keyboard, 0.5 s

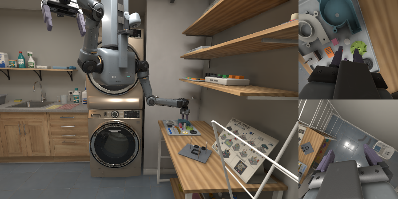R -284 -130 562, 30 90 -31, -72 0 -69, 94. L 406 517 1608, 15 95 27, 86 0 -52, 36. Base. Camera 1515, 1 19 98, 100 -3 0

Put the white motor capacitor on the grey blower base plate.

L> d6 f14 w19 q3
